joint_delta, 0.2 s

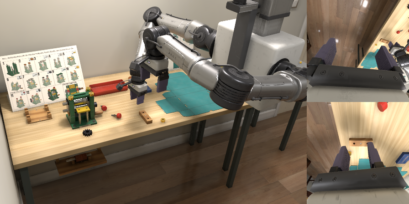R joints 24 90 -61 130 -116 63 43, 280 -424 152, -1 -1 -100, 6 -100 1, 44. L joints 103 5 -84 93 103 -96 89, 440 -87 463, 0 0 -100, 0 -100 0, 94. Torso joints 628. Base. Camera 1069 742 1043, -51 -67 -54, -82 57 7

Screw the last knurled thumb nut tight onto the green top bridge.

R448504456558390467531500 B500500500
